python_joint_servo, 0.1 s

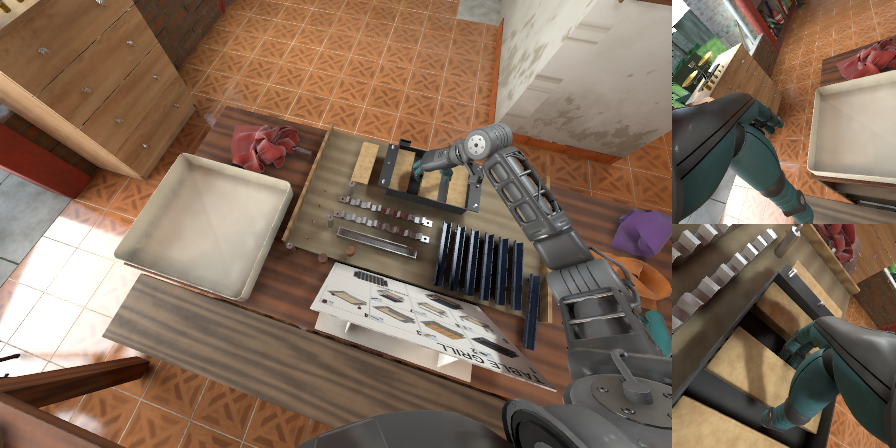R joints 20 48 -16 88 60 -73 -51, 548 -420 903, 3 -31 -95, 56 79 -25, 66, tips 15 6 125, 24 87 126, 7 87 125, -10 40 66. L joints 1 66 37 120 72 -98 15, 422 477 1227, 0 0 -100, -100 0 0, 96, tips 15 12 123, 21 -106 124, 4 -106 125, -13 -107 122. Torso joints 503. Base. Head -15 68. Camera 215 -15 1562, 36 -10 -93, -26 -97 0
right.servo_j([0.354, 0.836, -0.287, 1.533, 1.049, -1.278, -0.892])
right.gripper.move(0.066)
right.move_thumb(0.015, 0.006, 0.125)
right.move_index(0.024, 0.087, 0.126)
right.move_middle(0.007, 0.087, 0.125)
right.move_ring(-0.010, 0.040, 0.066)
left.servo_j([0.022, 1.148, 0.639, 2.102, 1.262, -1.717, 0.256])
left.gripper.move(0.096)
left.move_thumb(0.015, 0.012, 0.123)
left.move_index(0.021, -0.106, 0.124)
left.move_middle(0.004, -0.106, 0.125)
left.move_ring(-0.013, -0.107, 0.122)
torso.move(0.503)
base.move(0.000, 0.000, 0.000)
head.move(-0.261, 1.187)

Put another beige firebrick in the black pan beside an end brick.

right.servo_j([0.335, 0.861, -0.274, 1.541, 1.061, -1.285, -0.898])
right.move_ring(-0.010, 0.040, 0.065)
left.servo_j([0.021, 1.147, 0.640, 2.104, 1.262, -1.718, 0.256])
